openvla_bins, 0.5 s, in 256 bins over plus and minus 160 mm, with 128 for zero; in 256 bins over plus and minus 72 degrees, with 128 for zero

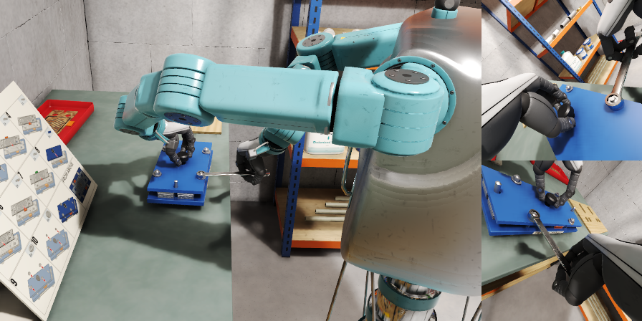R 20 51 1135, -5 87 49, -51 -45 74, 0, tips 18 41 105, 20 52 108, 7 44 68. L -144 -9 1159, 7 73 67, -44 63 -64, 20, tips 17 -30 124, 26 -65 126, 7 -65 125. Base. Camera 635, 5 -87 -49

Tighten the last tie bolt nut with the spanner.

128 136 113 127 145 137 1 128 128 128 128 127 128 128 128 128 128 128 128 128 128 128 14 128 128 128 128 128 128 128 128 128 128 128 128
